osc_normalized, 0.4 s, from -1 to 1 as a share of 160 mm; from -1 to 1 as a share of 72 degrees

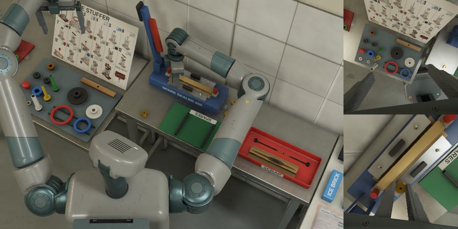R 656 -176 904, 2 4 -100, -100 -9 -3, 24. L 681 231 1192, 0 0 -100, 0 -100 0, 128. Base. Camera -488 -181 2447, 53 1 -85, 0 -100 -2

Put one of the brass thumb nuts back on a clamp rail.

[0.000, -0.001, 0.005, 0.018, 0.026, -0.658, 0.75, 0.000, 0.000, 0.000, 0.000, 0.000, 0.000, -1.00, 0.000, 0.000, 0.000]
